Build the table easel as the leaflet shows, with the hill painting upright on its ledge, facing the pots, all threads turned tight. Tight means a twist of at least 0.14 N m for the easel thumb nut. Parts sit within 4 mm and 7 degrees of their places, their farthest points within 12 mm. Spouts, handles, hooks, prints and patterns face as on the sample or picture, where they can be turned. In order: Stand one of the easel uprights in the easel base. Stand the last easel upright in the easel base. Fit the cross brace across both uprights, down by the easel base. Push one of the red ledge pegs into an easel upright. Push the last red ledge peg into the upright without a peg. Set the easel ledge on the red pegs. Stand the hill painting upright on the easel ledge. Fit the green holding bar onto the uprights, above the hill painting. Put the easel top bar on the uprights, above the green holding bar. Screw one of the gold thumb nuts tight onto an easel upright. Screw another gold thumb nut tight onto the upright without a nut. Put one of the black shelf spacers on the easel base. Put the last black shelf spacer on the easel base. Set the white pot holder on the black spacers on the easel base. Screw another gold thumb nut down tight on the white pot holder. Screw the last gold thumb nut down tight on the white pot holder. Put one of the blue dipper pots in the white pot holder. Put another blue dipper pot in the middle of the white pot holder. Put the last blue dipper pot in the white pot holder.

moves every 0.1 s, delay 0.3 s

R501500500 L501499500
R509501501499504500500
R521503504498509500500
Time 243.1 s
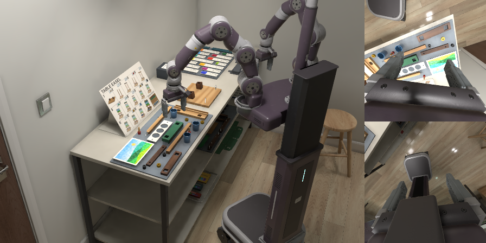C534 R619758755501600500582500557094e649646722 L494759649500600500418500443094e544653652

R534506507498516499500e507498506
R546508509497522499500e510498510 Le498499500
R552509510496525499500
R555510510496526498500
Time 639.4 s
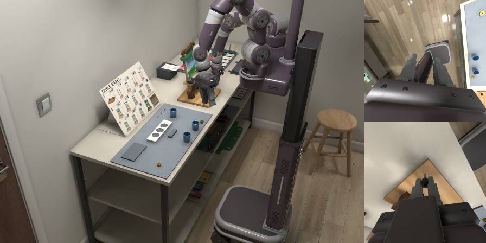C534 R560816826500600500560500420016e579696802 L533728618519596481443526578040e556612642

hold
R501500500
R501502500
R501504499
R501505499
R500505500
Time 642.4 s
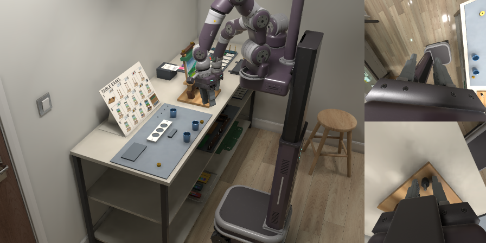C534 R559825826500600500560500420032e580706800 L533728618519596481443526578040e556612642

R501480500
R503474499
R506472497500500499500
R516473492
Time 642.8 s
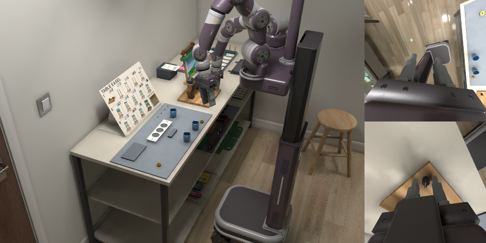C534 R559821826500600500560500420032e579701801 L533728618519596481443526578040e556612642

R527474488
R533476485
R534477484
R528482487
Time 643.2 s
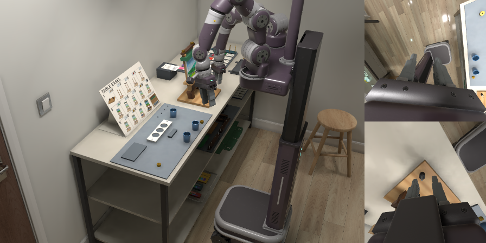C534 R566810823500600501560500420032e580687803 L533728618519596481443526578040e556612642

R519488491
R510494495
hold
hold
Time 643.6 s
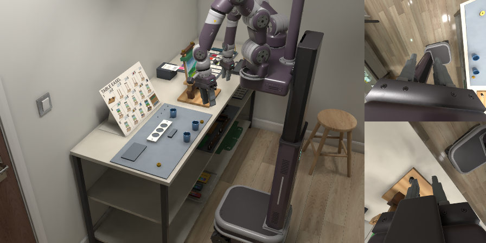C534 R577802818500600500560500420032e585676805 L533728618519596481443526578040e556612642

hold
hold
B502507500
B504518500
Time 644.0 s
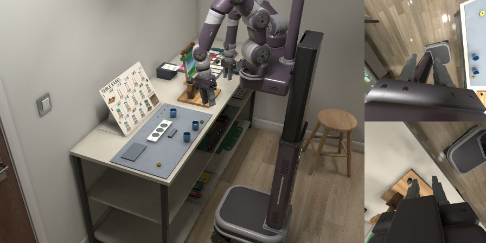C534 R578801818501600500560500420032e586676805 L533728618519596481443526578040e556612642

B507531501
B510542501
B512551501
R498498497501500500500 B513558501
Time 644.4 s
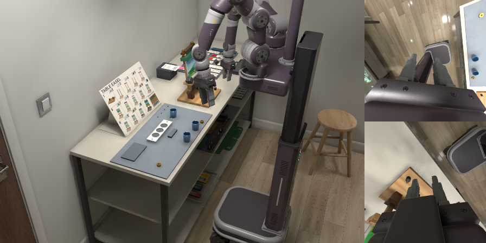C534 R574802813500600499560499420032e581675799 L530727614519596481443527577040e551613636

B514562501
B515562501
B514560501
B513555501
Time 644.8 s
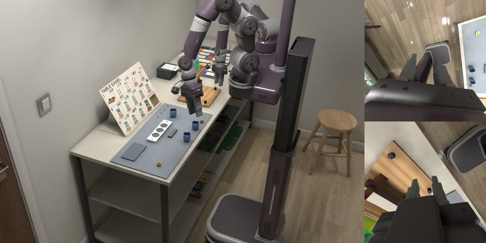C534 R558801792500600500560500420032e566675779 L514728592519596481442526577040e537613616

B511547501
B509537501
B506525501
B503512500
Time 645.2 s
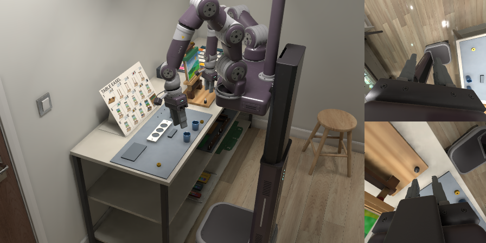C534 R542801772500600501560500420032e551675760 L499728572519596482442526577040e522612597

hold
hold
hold
hold
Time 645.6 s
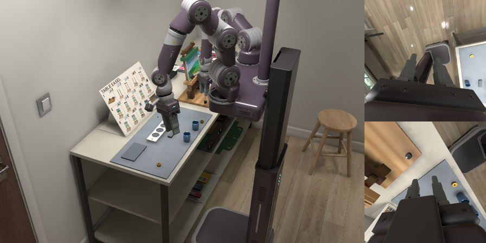C534 R538801767500600501560500420032e547676755 L495728566519596482442526577040e518612591

hold
hold
hold
hold
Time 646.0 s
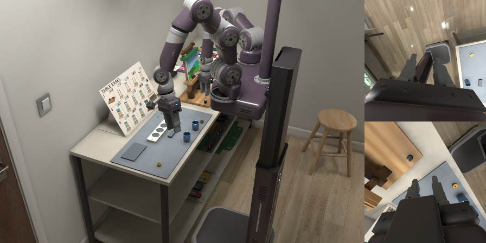C534 R538801768500600500560500420032e546675755 L495728567519596481442526577040e518612591

hold
R501503500e500503500 L501503500e500503500
R500510499e500511500 L500510499e499511500
R500517499e500519500 L500518499e499518500
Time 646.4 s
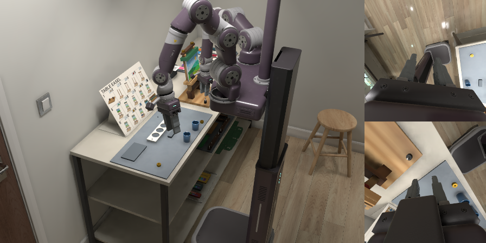C534 R538801767500600500560500420032e546675755 L495728567519596482442526577040e518612591

R501523499e500524500 L501524499e498522499
R501526499e500526500 L502526499e497524499
R501523500e500524500 L502523499e499523499
R501518500e500519500 L501518500e502521501
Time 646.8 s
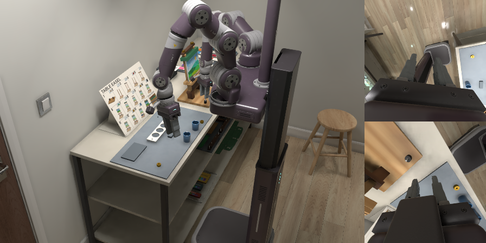C534 R538809767500600500560500420032e546683755 L495735567519596482442526577040e517619591

R501511500e500512500 L501512499e505516502
hold
L501500499
hold
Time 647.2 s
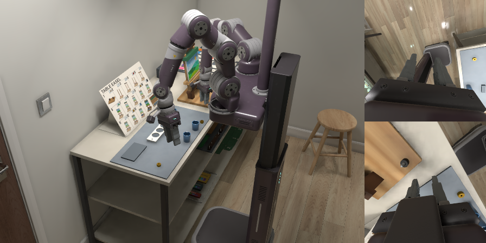C534 R538817767500600500560500420032e546691755 L495744567519596481442526577040e517628591

hold
hold
R492496491500498500540
R483492481500496500540
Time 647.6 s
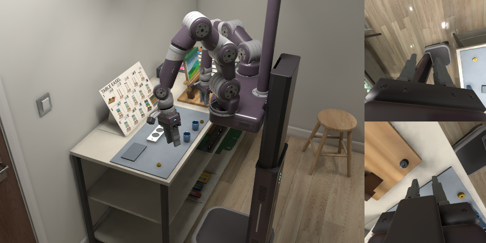C534 R538817767500600500560500420032e546691755 L495744567519596481442526577040e518628591

R473488472500494500525
R467486465500493500500
R463486463500492500500
R462488461499492500500
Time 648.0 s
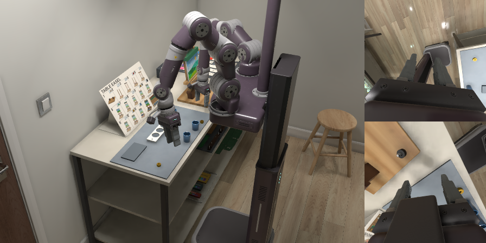C534 R531815761500600500564500423074e540688749 L495744567519596481442526577040e518628591

R462491461499492501500
R464493462499492501500
R470496468500493500500
R475497475500494500500
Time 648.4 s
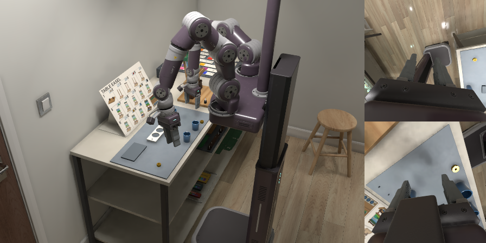C534 R515810745500600501573500431074e528684735 L495744567519596481442526577040e518628591

R483499483499496501500
R488500487499497501500
R486500484499496500500
R478500477500495500500
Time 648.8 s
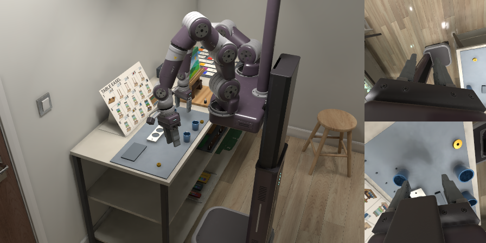C534 R504808734500600501578500438074e521683725 L495744567519596482442526577040e518628591

R469502469500494501500
R464505464500492501500
R462507462499492500500
R462509462499492500500
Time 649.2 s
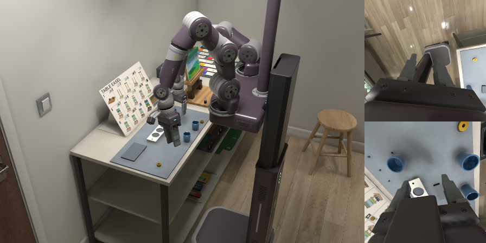C534 R495809724500600501583500444074e516685716 L495744567519596481442526577040e518628591

R464511464499492501500
R468511467499492501500
R475509473499494501500
R483507482500496501500
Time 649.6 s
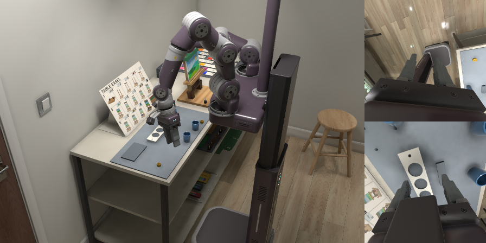C534 R479813708501600500589499454074e510694703 L495744567519596482442526577040e518628591

R491503491
hold
hold
hold
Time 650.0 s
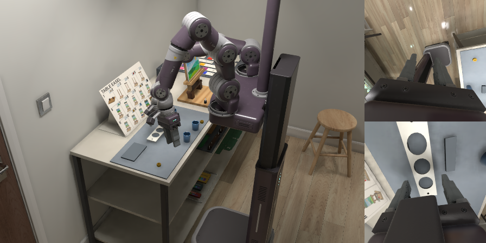C534 R471817700501600501592500460074e509701697 L495744567519596482442526577040e518628591

hold
hold
R501500502
hold
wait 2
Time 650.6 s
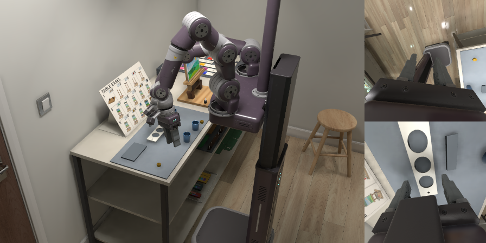C534 R470817700500600500592500460074e509701697 L495744567519596482442526577040e518628591

R502506501
R502513501
R502517501
R501517501
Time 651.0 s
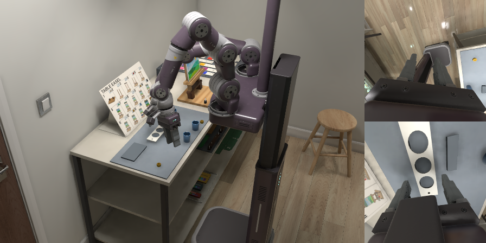C534 R470817700500600500592500460074e509702697 L495744567519596482442526577040e518628591

R501517501
R501514501
R501508500
R501502500
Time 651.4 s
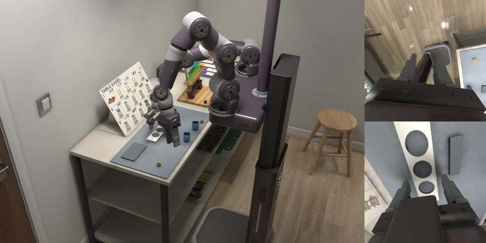C534 R471825700501600500592500460074e510710697 L495744567519596482442526577040e518628591

hold
R501499501500499501460
R501499501500499501460
R501499500500500500460
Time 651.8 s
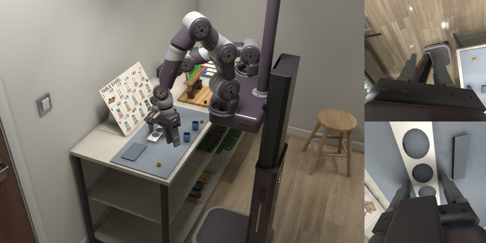C534 R471828700500600500592500460074e510713697 L495744567519596482442526577040e518628591

R501499500500500500490
R502498500500500500490
R502492500500500500490
R501485500
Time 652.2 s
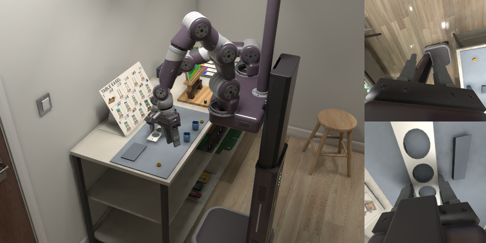C534 R470828700500600500592500460057e510713697 L495744567519596482442526577040e518628591

R501480501
R501478501
R502481500
R502485500
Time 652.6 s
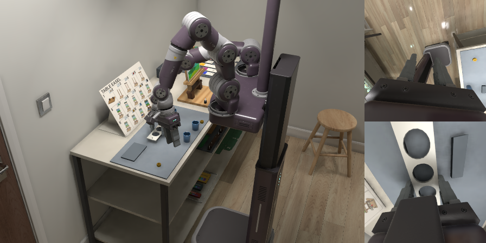C534 R471824700500600500592500460057e509707697 L495744567519596482442526577040e518628591

hold
R501497501
hold
hold
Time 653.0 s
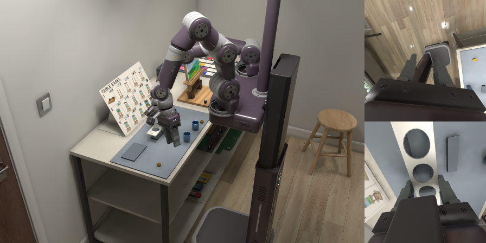C534 R471817700500600500592500460057e509701697 L495744567519596482442526577040e518628591

R509495508
R518491517
R526488526
R532486532
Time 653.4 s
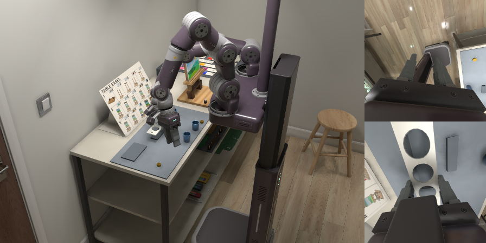C534 R472816702500600500592500460057e509699698 L495744567519596482442526577040e518628591

R536485536
R538485537
R537486537500500499500
R537488538
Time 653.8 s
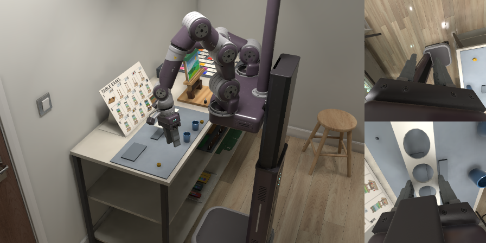C534 R484811714499600500592501460057e512689708 L495744567519596482442526577040e518628591

R538490538
R538490537
R536492535
R533494532
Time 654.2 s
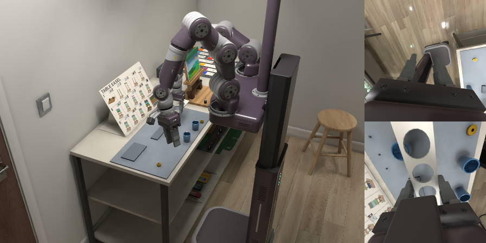C534 R499805730500600499592500460057e520681722 L495744567519596482442526577040e518628591

R524495524
R517497516
R514498513
R514498514
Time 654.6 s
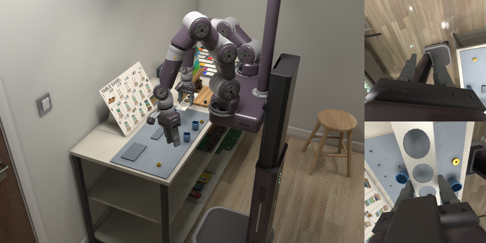C534 R512803743500600499592500460057e528678733 L495744567519596482442526577040e518628591

R521497521
R530497529
R536498534
R539500537
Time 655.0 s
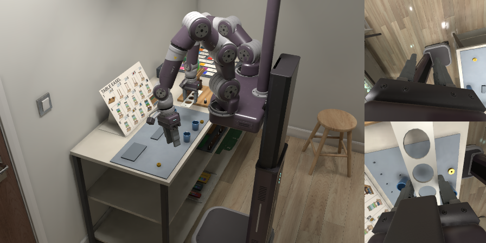C534 R519802750500600499592500461057e533677739 L495744567519596482442526577040e518628591

R539501538
R538502537
R538502537
R538503537
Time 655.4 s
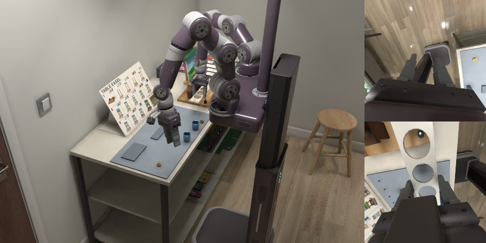C534 R534802766499600499592500460057e546677750 L495744567519596482442526577040e518628591

R537505536
R535505533
R527504526501499499500
R519502518
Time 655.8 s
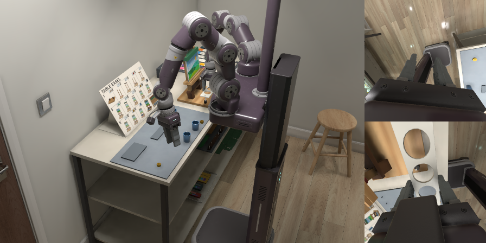C534 R549804781499600499592500460057e559681759 L495744567519596482442526577040e518628591

R510501509
hold
R500499499
hold
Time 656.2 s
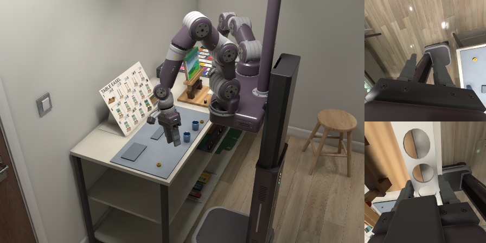C534 R558806790500600499592500461057e566684763 L495744567519596481442526577040e518628591

hold
hold
R500499499500500501500
R500499498
hold
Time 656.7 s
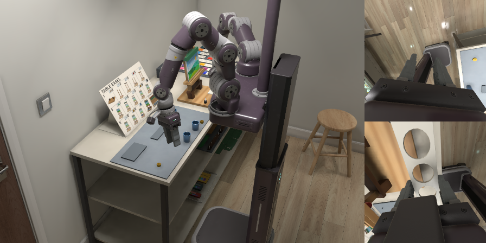C534 R558806790500600499592499461057e566684763 L495744567519596481442526577040e518628591

hold
hold
R494503505
R486509511
